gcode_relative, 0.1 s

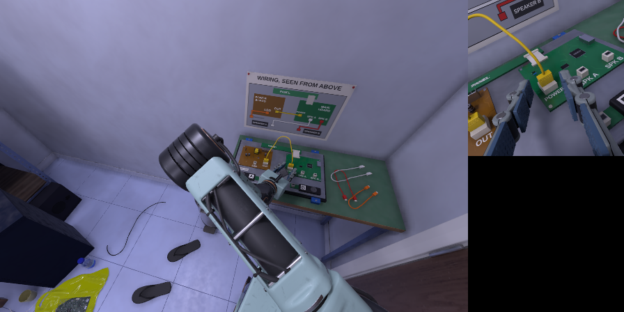R 515 213 66, 92 -14 -38, -15 -99 -1, 40. Base. Camera -14 174 741, 54 32 -78, 51 -86 0

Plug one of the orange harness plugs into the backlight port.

G91 G1 X-10.0 Y-1.0 Z10.9 A1.7 B0.3 C-0.8 S39.9
